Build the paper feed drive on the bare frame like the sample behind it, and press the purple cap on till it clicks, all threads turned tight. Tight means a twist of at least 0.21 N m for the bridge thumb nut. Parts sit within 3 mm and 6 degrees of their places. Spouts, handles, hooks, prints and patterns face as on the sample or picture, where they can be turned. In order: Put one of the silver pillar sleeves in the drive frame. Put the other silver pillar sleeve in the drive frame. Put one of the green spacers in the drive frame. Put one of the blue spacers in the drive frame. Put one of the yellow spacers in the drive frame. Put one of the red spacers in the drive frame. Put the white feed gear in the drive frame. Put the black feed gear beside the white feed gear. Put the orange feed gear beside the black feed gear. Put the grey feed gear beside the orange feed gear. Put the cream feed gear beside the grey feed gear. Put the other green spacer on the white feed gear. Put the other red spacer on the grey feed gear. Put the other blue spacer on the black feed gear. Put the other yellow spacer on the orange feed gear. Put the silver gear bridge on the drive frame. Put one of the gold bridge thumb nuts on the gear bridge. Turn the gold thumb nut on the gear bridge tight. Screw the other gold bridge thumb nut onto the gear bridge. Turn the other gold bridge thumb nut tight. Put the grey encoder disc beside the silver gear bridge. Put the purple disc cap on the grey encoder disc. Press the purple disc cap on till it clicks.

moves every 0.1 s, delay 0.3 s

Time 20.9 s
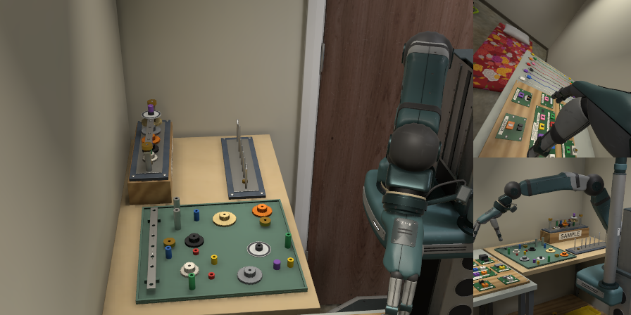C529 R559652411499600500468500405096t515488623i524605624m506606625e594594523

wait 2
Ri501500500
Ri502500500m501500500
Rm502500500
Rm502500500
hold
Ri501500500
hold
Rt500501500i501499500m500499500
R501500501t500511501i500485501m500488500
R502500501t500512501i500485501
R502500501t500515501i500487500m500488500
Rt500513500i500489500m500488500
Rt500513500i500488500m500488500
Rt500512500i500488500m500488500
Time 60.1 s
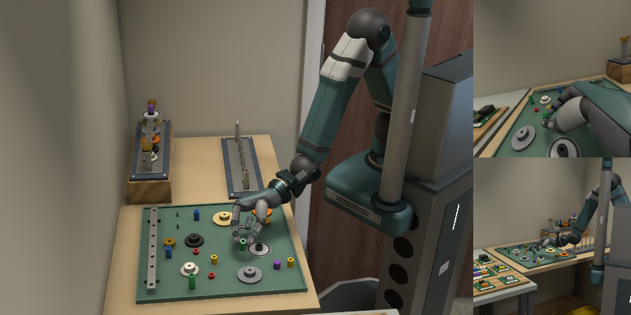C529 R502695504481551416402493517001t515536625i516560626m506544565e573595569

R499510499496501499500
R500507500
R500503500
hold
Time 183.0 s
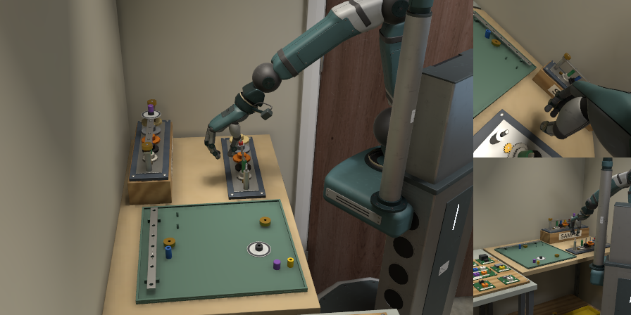C529 R489684581500600500400500491018t515530624i524563625m506563625e594585593

R481505446499490501500
R482504446499491500500
R482504446499491500500
R482505447500491501500
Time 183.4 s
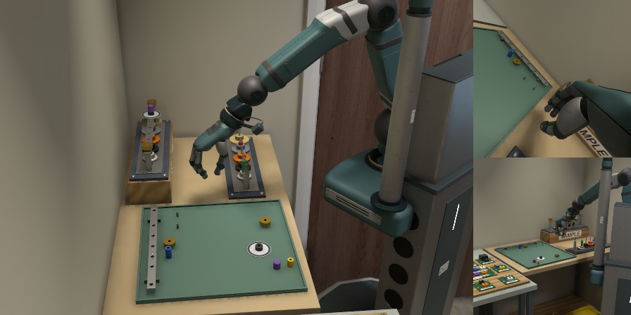C529 R480685559500600501403500475018t515530624i524563625m506563625e583588589

R483505447499492501500
R483505447499493500500
R482505447500493500500
R482504447500493501500
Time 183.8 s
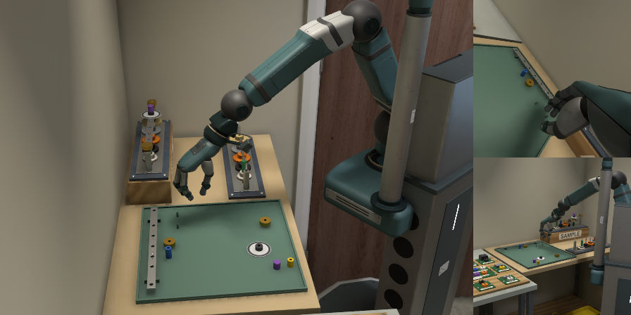C529 R472687538500600501407500463018t515530624i524563625m506563625e572593581

R483504449499494501500
R485505455499495501500
R488506464500496501500
R493509478
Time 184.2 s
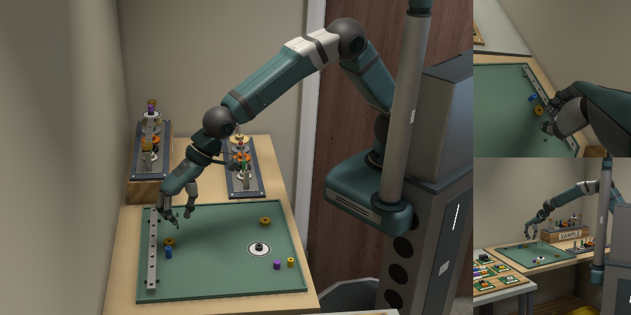C529 R464689516501600501412501453018t515530624i524563625m506563625e561601571

R497512490499499501500
R499508497
R501503499500500500500
hold
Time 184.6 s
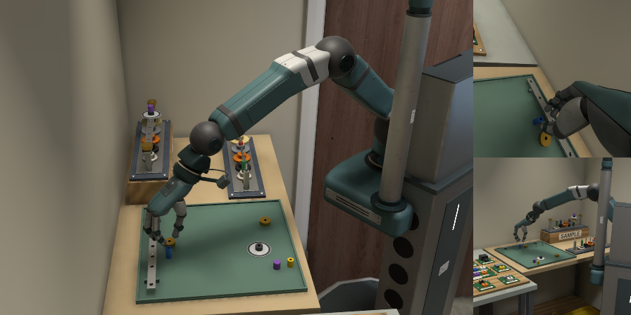C529 R460692503500600500414500449018t515530624i524563625m506563625e554609564

R500500500
R500501500
R499506500t501504499i500499500m500499500
R499511500t500503500i500498500m500498500
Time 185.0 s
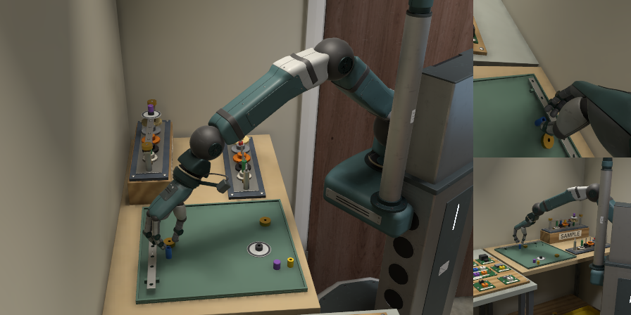C529 R460694502500600500414500449018t515530624i524563625m506563625e554610563

R499513500t501503500i500499500m500499500
R500511500t500504499i499498499m500498499
R501507500t500501500i500499500m500499500
Rt500503499i500498500m500498500
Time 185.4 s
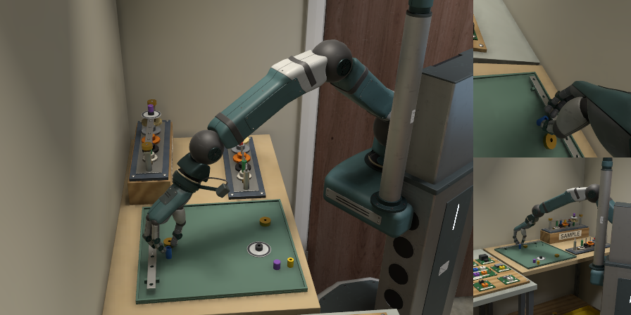C529 R459696502500600500414500449015t515532624i524562625m506562625e553611562

Rt500499500i500501500m500501500
Rt500503500i500499500m500499500
Rt500502501i500496500m500496500
Ri500497501
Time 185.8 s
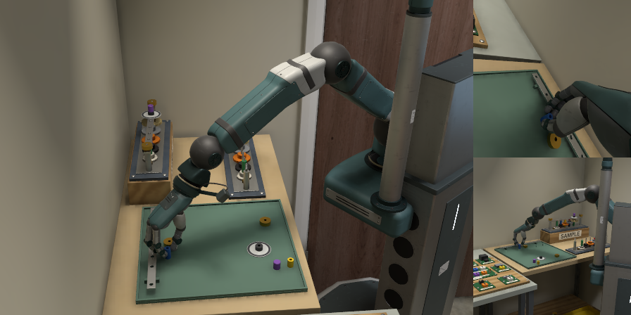C529 R459700502500600500414500449010t515535624i524560625m506560625e552612562

Rt500498500i500496500m500501500
Rt500498500i500495500
Ri500494500
Rt500504500i500499500m500498500
